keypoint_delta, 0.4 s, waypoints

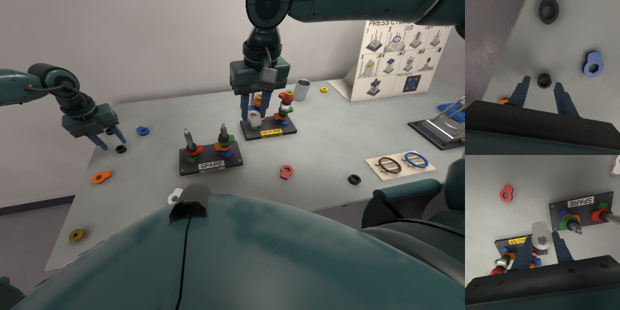R 54 254 321, 0 100 0, -97 0 -24, 36. L -392 385 337, 0 100 1, 85 0 52, 46. Base. Head -11 53. Camera 426, 0 80 60, 100 0 0

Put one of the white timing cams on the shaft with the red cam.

R340479479461500499538499502 L501499500 B500500500 E500499
